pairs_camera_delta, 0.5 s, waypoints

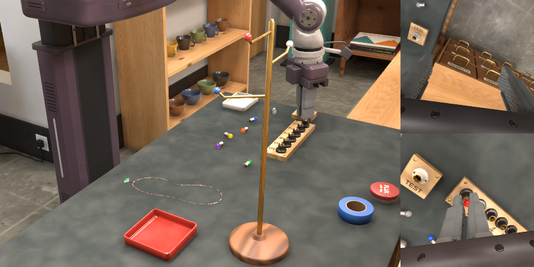R 242 -50 1151, 5 90 43, 36 39 -85, 10. L 274 -284 1273, 0 90 44, 26 -43 87, 94. Camera 526, -1 -89 -45

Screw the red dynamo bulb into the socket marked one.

R: position x=+0 y=-1 z=+0 rotation rx=+1.6 ry=+21.2 rz=+10.3 grip=+5 | L: position x=+0 y=+0 z=-1 rotation rx=-0.2 ry=+0.7 rz=+0.0
